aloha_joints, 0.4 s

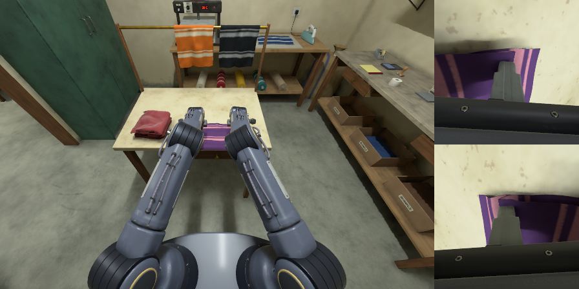R joints -26 83 -53 46 40 39 -96, 756 -100 819, 47 0 -88, -88 0 -47, 0. L joints -24 80 -45 47 29 36 -92, 754 100 818, 47 0 -88, 88 -1 47, 0. Torso joints 500. Base. Head 0 50. Camera 50 0 1509, 64 0 -77, 0 -100 0
[-0.418, 1.404, -0.790, 0.820, 0.501, 0.635, -1.610, 0.00, -0.451, 1.451, -0.933, 0.805, 0.693, 0.677, -1.677, 0.00, 0.500, 0.000, 0.000, 0.000, 0.000, 0.872]

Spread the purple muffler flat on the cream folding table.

[-0.465, 1.315, -0.771, 0.961, 0.498, 0.566, -1.649, 0.14, -0.580, 1.279, -0.887, 1.128, 0.727, 0.517, -1.712, 0.19, 0.499, 0.000, 0.000, 0.000, 0.002, 0.871]
